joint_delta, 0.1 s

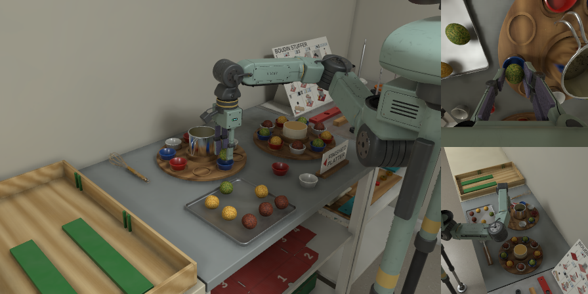R joints 43 101 -81 114 -76 93 -5, 649 119 893, 0 0 -100, 97 -23 0, 35. Torso joints 613. Base. Camera -85 892 1445, 62 -64 -45, -71 -71 2

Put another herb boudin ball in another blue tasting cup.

R502488489508485494503498 B500500500
